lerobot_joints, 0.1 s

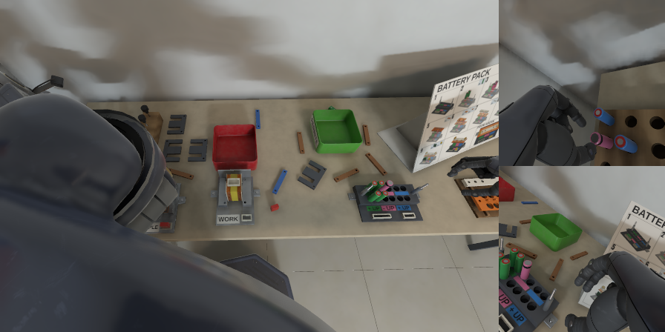R joints 37 68 -50 23 98 -85 -77, 614 -301 993, -8 32 -94, 55 80 23, 40, tips 15 19 125, 24 74 126, 6 74 125, -10 40 66, -21 39 60. L joints 90 64 -13 24 25 -52 -22, 164 869 948, 0 0 -100, -38 -93 0, 13, tips 15 -27 124, 15 -67 125, 6 -43 74, -10 -40 66, -21 -39 60. Torso joints 683. Base. Head 34 60. Camera 89 38 1527, 41 27 -87, 55 -83 0
{"right_j1.pos": 36.5, "right_j2.pos": 67.9, "right_j3.pos": -49.8, "right_j4.pos": 23.1, "right_j5.pos": 97.8, "right_j6.pos": -85.4, "right_j7.pos": -76.6, "right_grip.pos": 41, "right_thumb_x.pos": 15.2, "right_thumb_y.pos": 19.5, "right_thumb_z.pos": 124.6, "right_index_x.pos": 23.7, "right_index_y.pos": 74.4, "right_index_z.pos": 125.7, "right_middle_x.pos": 5.9, "right_middle_y.pos": 73.9, "right_middle_z.pos": 125.3, "right_ring_x.pos": -9.6, "right_ring_y.pos": 39.9, "right_ring_z.pos": 66.4, "right_little_x.pos": -21.4, "right_little_y.pos": 39.1, "right_little_z.pos": 60.1, "left_j1.pos": 90.2, "left_j2.pos": 63.5, "left_j3.pos": -13.1, "left_j4.pos": 24.2, "left_j5.pos": 24.7, "left_j6.pos": -52.3, "left_j7.pos": -21.8, "left_grip.pos": 14, "left_thumb_x.pos": 14.8, "left_thumb_y.pos": -26.9, "left_thumb_z.pos": 124.4, "left_index_x.pos": 15.0, "left_index_y.pos": -67.1, "left_index_z.pos": 125.1, "left_middle_x.pos": 6.5, "left_middle_y.pos": -43.2, "left_middle_z.pos": 74.0, "left_ring_x.pos": -9.6, "left_ring_y.pos": -40.3, "left_ring_z.pos": 65.6, "left_little_x.pos": -21.2, "left_little_y.pos": -38.7, "left_little_z.pos": 59.5, "t1.pos": 683.1, "forward.pos": 0.0, "left.pos": 0.0, "turn_left.pos": 0.0, "pan.pos": 33.6, "tilt.pos": 60.5}

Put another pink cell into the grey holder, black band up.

{"right_j1.pos": 36.6, "right_j2.pos": 67.8, "right_j3.pos": -49.8, "right_j4.pos": 23.2, "right_j5.pos": 97.8, "right_j6.pos": -85.4, "right_j7.pos": -76.6, "right_grip.pos": 41, "right_thumb_x.pos": 15.3, "right_thumb_y.pos": 19.2, "right_thumb_z.pos": 124.6, "right_index_x.pos": 23.8, "right_index_y.pos": 73.8, "right_index_z.pos": 125.7, "right_middle_x.pos": 5.9, "right_middle_y.pos": 74.1, "right_middle_z.pos": 125.4, "right_ring_x.pos": -9.6, "right_ring_y.pos": 39.9, "right_ring_z.pos": 66.5, "right_little_x.pos": -20.6, "right_little_y.pos": 38.9, "right_little_z.pos": 59.7, "left_j1.pos": 90.1, "left_j2.pos": 63.3, "left_j3.pos": -13.1, "left_j4.pos": 24.0, "left_j5.pos": 24.7, "left_j6.pos": -51.7, "left_j7.pos": -21.8, "left_grip.pos": 14, "left_thumb_x.pos": 14.9, "left_thumb_y.pos": -26.8, "left_thumb_z.pos": 124.4, "left_index_x.pos": 14.9, "left_index_y.pos": -67.1, "left_index_z.pos": 125.0, "left_middle_x.pos": 6.4, "left_middle_y.pos": -43.2, "left_middle_z.pos": 74.1, "left_ring_x.pos": -9.6, "left_ring_y.pos": -40.4, "left_ring_z.pos": 65.4, "left_little_x.pos": -21.0, "left_little_y.pos": -38.7, "left_little_z.pos": 59.5, "t1.pos": 683.1, "forward.pos": -0.1, "left.pos": 0.1, "turn_left.pos": 0.0, "pan.pos": 33.6, "tilt.pos": 60.5}
